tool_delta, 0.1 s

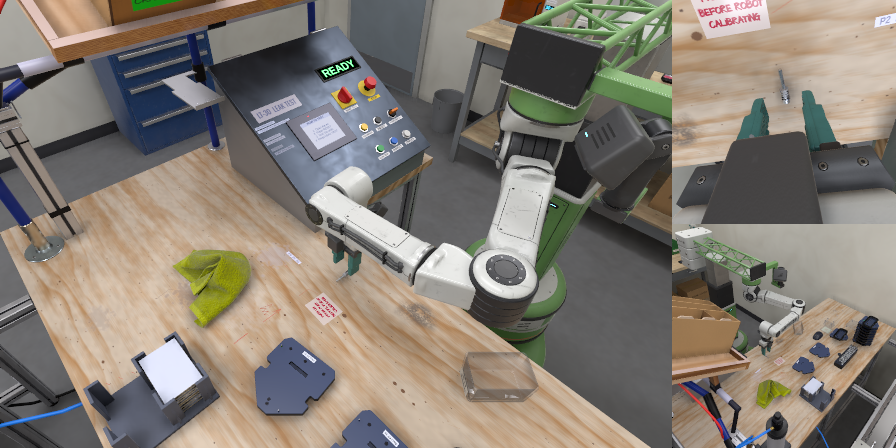R 31 730 618, 0 100 0, -68 0 74, 40. Camera 1701, 1 70 72, 100 -1 0

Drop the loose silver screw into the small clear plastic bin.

R500500520500500500500
